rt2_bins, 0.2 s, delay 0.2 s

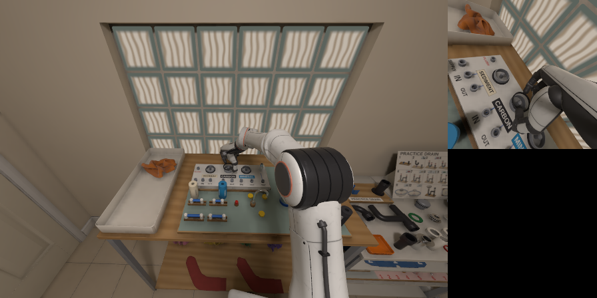R 704 278 81, -1 -2 -100, 77 64 -2, 30, tips 23 32 157, 23 103 158, 9 63 92, -14 60 82, -31 58 74. Base. Camera 28 174 697, 80 16 -58, 19 -98 0

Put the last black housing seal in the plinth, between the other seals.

0 128 128 126 133 131 127 227 128 128 128 128 128 128 128 128 128 128 128 128 128 128 128 128 128 128
